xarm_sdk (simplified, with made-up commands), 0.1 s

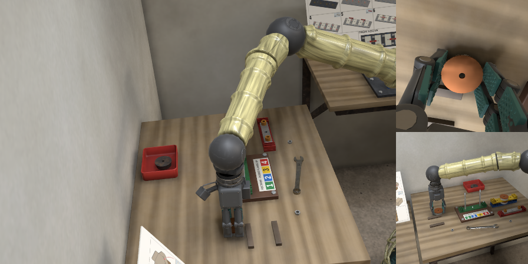R 837 48 26, 1 0 -100, -29 -96 0, 50. Camera 1057 947 951, -14 -82 -56, -96 24 -11
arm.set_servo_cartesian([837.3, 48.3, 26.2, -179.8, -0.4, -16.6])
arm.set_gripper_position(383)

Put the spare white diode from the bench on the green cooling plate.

arm.set_servo_cartesian([835.1, 42.1, 49.9, -179.8, -0.4, -12.6])
arm.set_gripper_position(309)
